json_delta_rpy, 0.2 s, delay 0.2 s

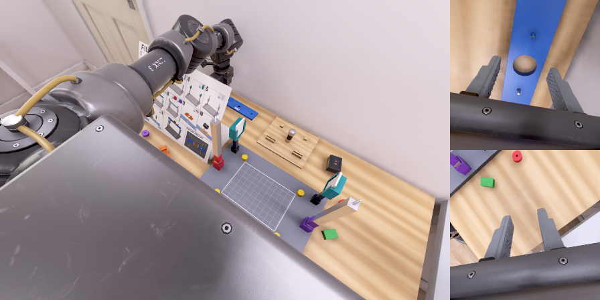R 400 -359 202, 22 43 -88, 89 -46 0, 34. L 647 458 8, 0 0 -100, 100 -6 0, 64. Base. Camera 105 40 633, 41 30 -86, 59 -81 0

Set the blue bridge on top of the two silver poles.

{"left": {"position": {"x": 0.2, "y": 0.4, "z": -0.8}, "rotation": {"roll": -0.1, "pitch": 0.1, "yaw": 0.0}, "grip": 0.23}}
